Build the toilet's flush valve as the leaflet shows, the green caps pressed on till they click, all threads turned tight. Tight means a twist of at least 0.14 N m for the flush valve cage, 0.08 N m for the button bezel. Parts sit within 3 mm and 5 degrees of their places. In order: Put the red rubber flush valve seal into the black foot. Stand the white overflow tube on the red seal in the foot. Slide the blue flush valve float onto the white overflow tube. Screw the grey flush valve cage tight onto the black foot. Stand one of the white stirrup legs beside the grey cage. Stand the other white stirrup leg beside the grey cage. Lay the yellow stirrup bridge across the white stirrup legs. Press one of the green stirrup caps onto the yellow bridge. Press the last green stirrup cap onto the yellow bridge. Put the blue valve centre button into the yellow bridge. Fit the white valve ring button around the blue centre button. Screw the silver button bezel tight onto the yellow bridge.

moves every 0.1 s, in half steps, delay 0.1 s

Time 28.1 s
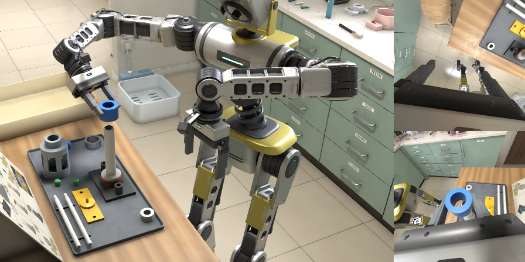C532 R451703592561557445433500426054e434677692 L517697528500600500438500578110e589639532

R500516487500506500500
hold
hold
R500502500
hold
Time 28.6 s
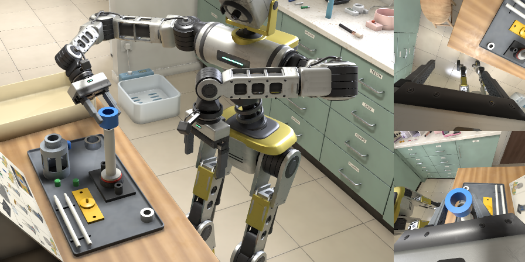C532 R451705590559557443431500428054e434678692 L517697528500600500438500578110e589639532

R500508500
R497514500502500499500
R497518500
R500520500
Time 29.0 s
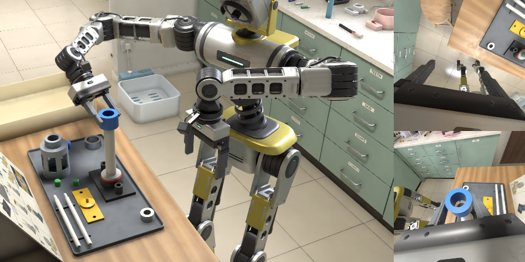C532 R451707590560557443431501428054e433678691 L517697528500600500438500578110e589639532

R500526500
R500534500
R500548500
R500562500
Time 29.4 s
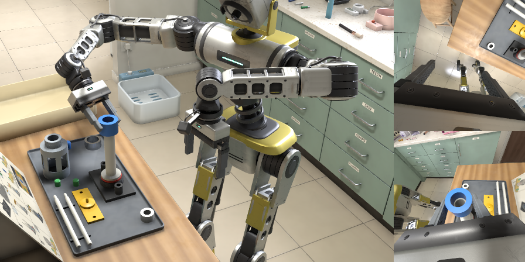C532 R451714590560557444431501428054e434681691 L517697528500600500438500578110e589639532

R500572500
R500574500
R500574500501500502500
R500574500
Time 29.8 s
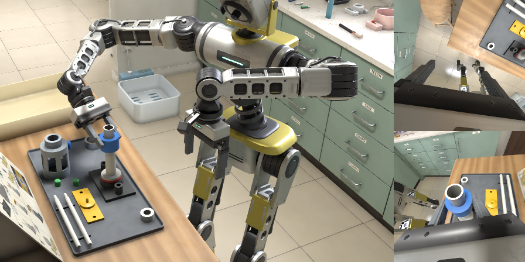C532 R451730590560557444431501428054e434686690 L517697528500600500438500578110e589639532

R500572500
R498570501e502522486
R500558500e501516489
R500544500e501514489
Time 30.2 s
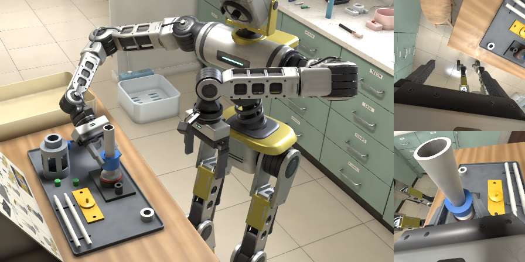C532 R451745590560558444431501428054e434691687 L517697528500600500438500578110e589639532

R500524500
hold
hold
R500500500500500500500
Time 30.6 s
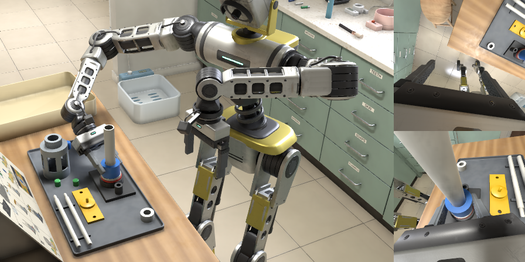C532 R451749590560557444431501428054e435692686 L517697528500600500438500578110e589639532

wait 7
R500500500500500500516
hold
hold
hold
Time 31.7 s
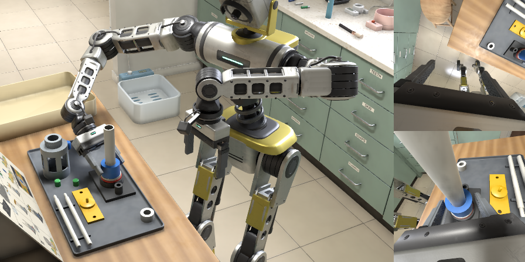C532 R451749590560557444431501428070e435692686 L517697528500600500438500578110e589639532

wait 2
R487488513 L487512516506494498460
R471474528 L471524531512486496460
R454460542504498505500 L455538546515482496460
R444448549510492515500 L443548560519478495460
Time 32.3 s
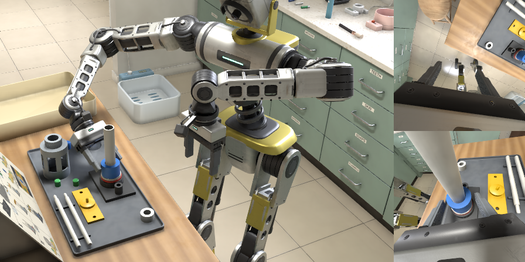C532 R447746594559558444431501427070e435688690 L512701532501600506433497574070e582641531

R435432544523482538500 L438554570525472493460e427524504
R423424535536474558500 L433558573529466492460
R402430521543472568500 L433558576535458490500
R385444509543472568494 L430558579541452491500
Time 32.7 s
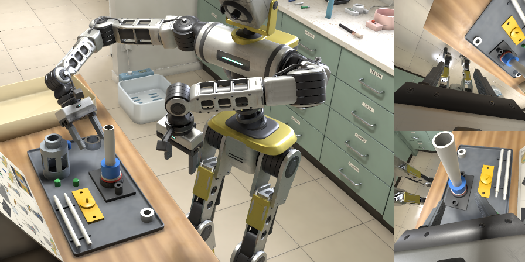C532 R431731603543584466443495418070e432679687 L498713548504596526417489555059e565649532

R387472502538474561500 L428558577545446490460
R400500500534478552500 L428558577548442487470e454570506
R433518499524484537500 L429560574548444487500e459574509
R463522499513490523500 L429562571545446490500
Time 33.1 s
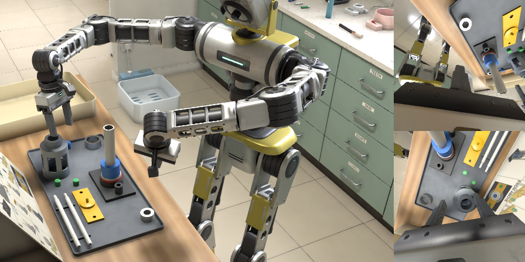C532 R409726604507600495460499408064e430675673 L483725565495582557402486512000e554664534

R484516500506494511500 L432568566541452491500
R494506499502498503500 L438572560534458491500
L447576549528466493500
L460574537522474495500
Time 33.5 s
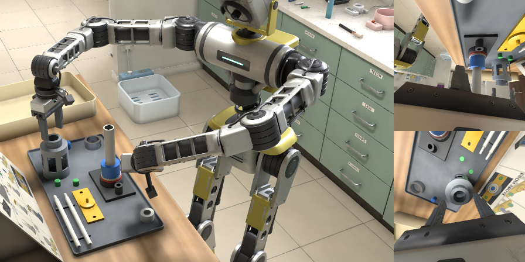C532 R405729604500600500463500407064e430675672 L468741579479563574403496475000e547683539

L478562520512484499500
L491546507504492499500
L498524501
L500508500
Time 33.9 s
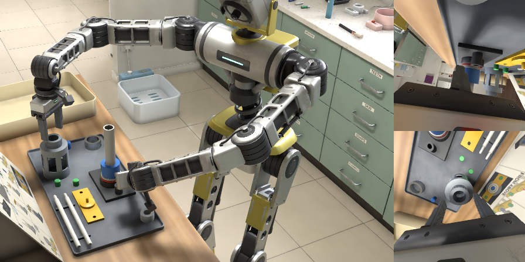C532 R405729604500600500463500407064e430675672 L464753583472557577406501465000e545692542

hold
hold
R500516500 L500514497
R502532499 L502528496500500503500
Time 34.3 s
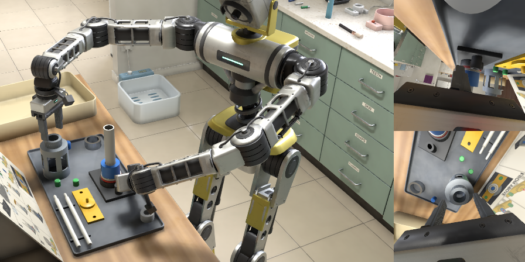C532 R405730604500600500463500407064e430676672 L464754583472558577406501465000e545693543

R500536497 L503532498
R499530498500500500477e500504497 L502526499
R500518500 L500520500
L500516500
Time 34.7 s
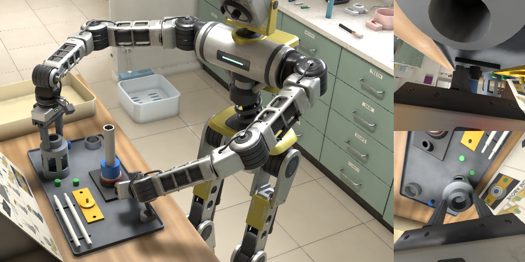C532 R405736604500600500463500407048e430677671 L464760582471557577406499465000e545697545

hold
hold
R500500500500500500492 L503512500
hold
hold
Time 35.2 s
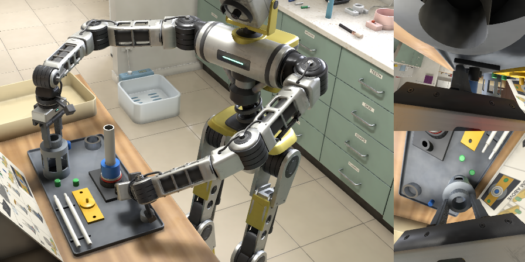C532 R406736604500600500463500407048e430677672 L464760583471556577406499465000e545697545

hold
R499480498
R500456500500496500500
R504430499500486500500
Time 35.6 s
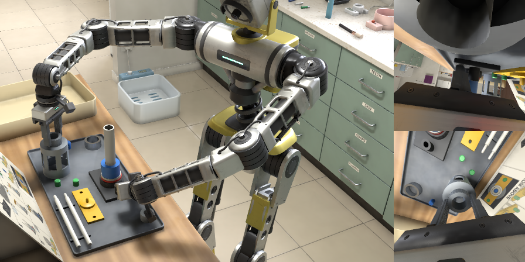C532 R406732604500600500464500407048e430675672 L464760583471556577406499465000e545697545

R510412497500474500500
R519396492500456500500
R528386488500440500500
R536386484503426500500
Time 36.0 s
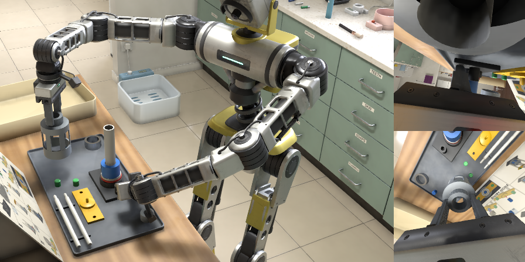C532 R410710602500600499496499400048e430668671 L464760583471556577406499465000e545697545

R544390481502420499500e505450473
R551394477500418500500e510432477
R560398476500418500500e515422478
R573412470500420500500e521418475
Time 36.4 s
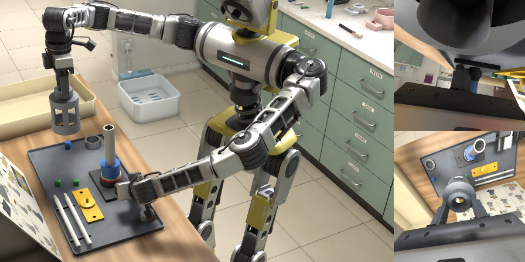C532 R421686598500600500555500416048e432654665 L464760583471556577406499465000e545697545

R585430469502426499500e527420476
R596460473502436499500e521448478
R599492477500448500500e509480480
R582526484499462498500e500504487
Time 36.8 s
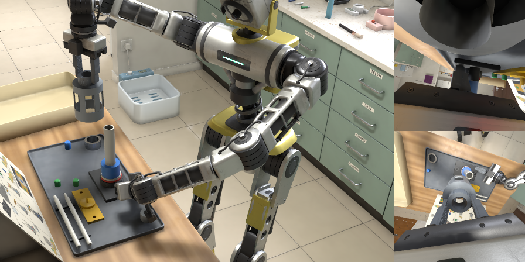C532 R442676592500600500588501452048e436643660 L464760583471556577406499465000e545697545

R555550489499474498500e495516494
R526570495499486498500e490528500
R506584498e487534506
R497590500e487536506
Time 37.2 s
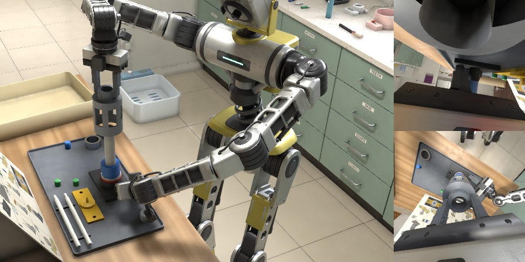C532 R450691591500600500593500464048e434648660 L464760583471556577406499465000e545697545

R498584501e490534503
R500566500e493528501
R499546498e496518501
R497524500
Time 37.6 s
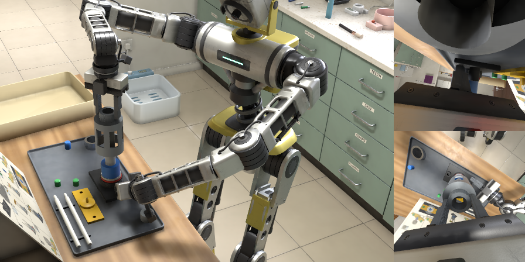C532 R450705591500600500593500464048e432654661 L464760583471556577406499465000e545697545

hold
hold
R499500498
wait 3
R499500498
hold
hold
R498508501
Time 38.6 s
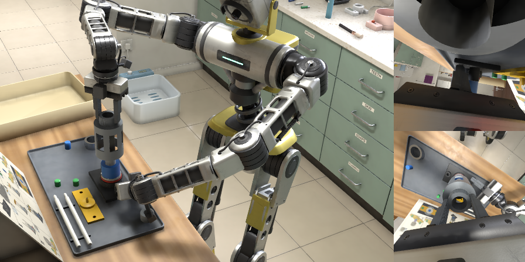C532 R450706591500600499593500464048e432654661 L464760583471556577406499465000e545697545

R500514503
R500518503
R500518503
R498520501
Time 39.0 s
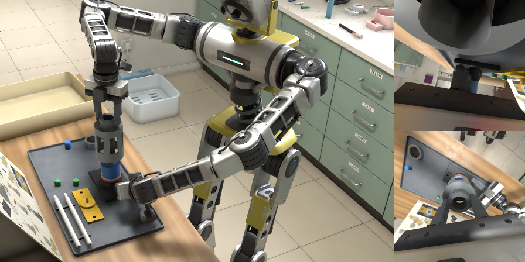C532 R450710591500600499593500464048e432656662 L464760583471556577406499465000e545697545

R500522500
R500534500
R499544498
R499550498
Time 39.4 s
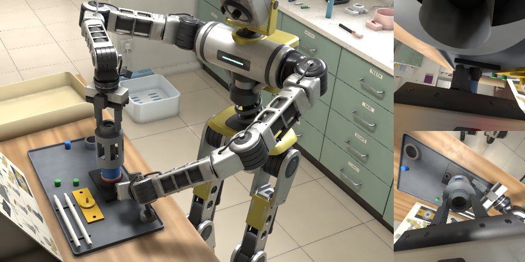C532 R450717591500600500593500463048e431659661 L464760583471556577406499465000e545697545

R502552499
R500546500
R499536498
R499528498
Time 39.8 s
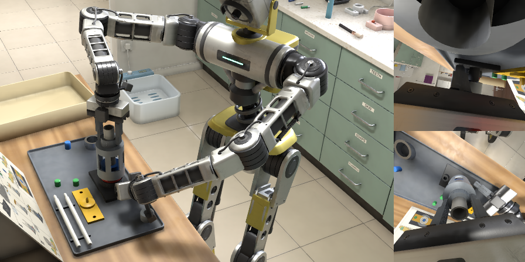C532 R450727591500600499593500464048e431663661 L464760583471556577406499465000e545697545

R500522500
R500520500
R500516500e500500497
R499510498
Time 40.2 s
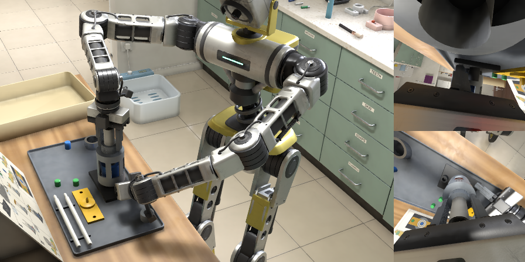C532 R450731591500600499593500464048e431665660 L464760583471556577406499465000e545697545

hold
hold
hold
R499504498502544499500
R499504498502586499500
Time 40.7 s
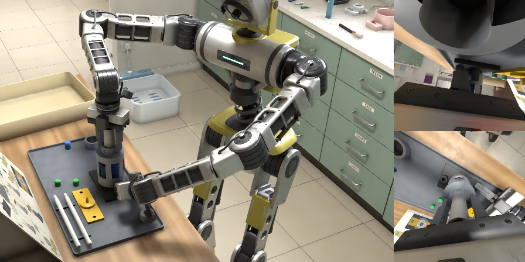C532 R450731591500600500592500460048e431665660 L464760583471556577406499465000e545697545

R499504498500602500500
R500504500500604500500e502494496
R499504498500604500500
R499504498500604500500 L503512498
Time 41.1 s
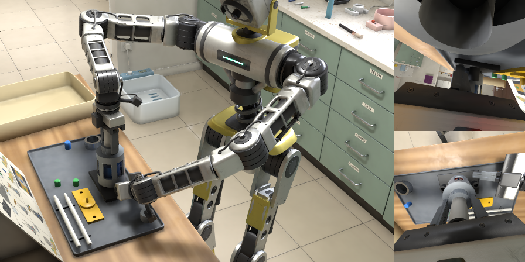C532 R450731591500600500539500408048e431664660 L464760583471556577406499465000e545697545

R499504498502604499500
R499504498502604499500
R500504500500606500500e500494503
R500504500500606500500
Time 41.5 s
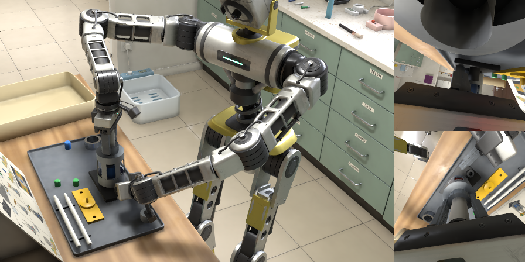C532 R450732591500600500463500407048e431664660 L464760583471556577406499465000e545697545

R499504498500604497500
R499504498500604497500
R499504498500604500500e500496500
R499504498502604499500
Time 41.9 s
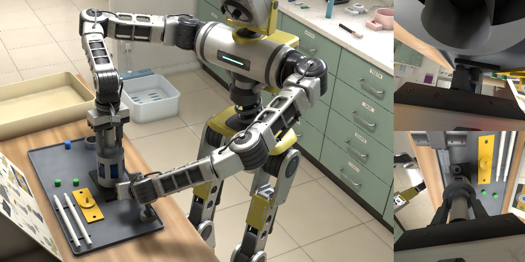C532 R450732591500600500408500461048e431663660 L464760583471556577406499465000e545697545

R499504498500604497500
R499504498499604498500e502492499
R499504498499604498500
R499504498499604498500
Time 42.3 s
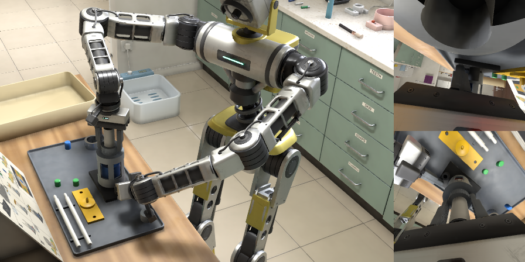C532 R450732591500600500407500536048e431662659 L464760583471556577406499465000e545697545

R499504498499604498500
R499504498499604498500
R499504498499604498500
R499504498499604498500e502492499
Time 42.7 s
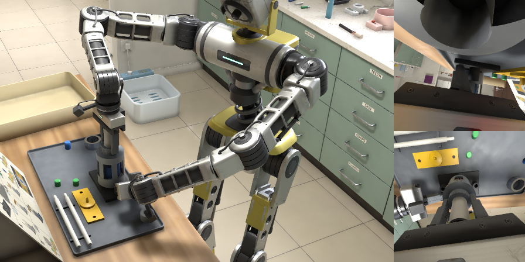C532 R450732591500600500460500591048e431662659 L464760583471556577406499465000e545697545

R499504498499604498500
R499504498499604498500
R499504498499604498500
R499504498499598498500
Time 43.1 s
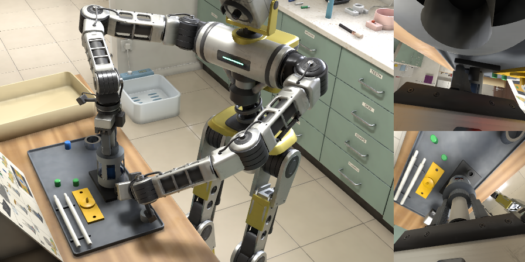C532 R450732591500600500536500593048e431661659 L464760583471556577406499465000e545697545

R499504498500560500500
R499504498500522500500
hold
hold
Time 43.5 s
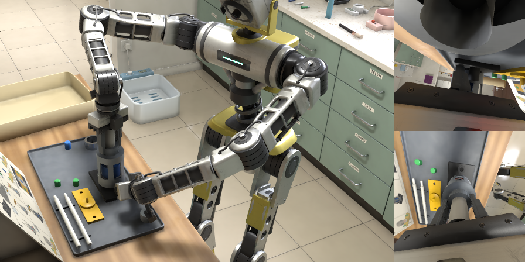C532 R450732591500600500568500574048e431661659 L464760583471556577406499465000e545697545

R499500498500500500500
hold
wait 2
R499502498500500500512
hold
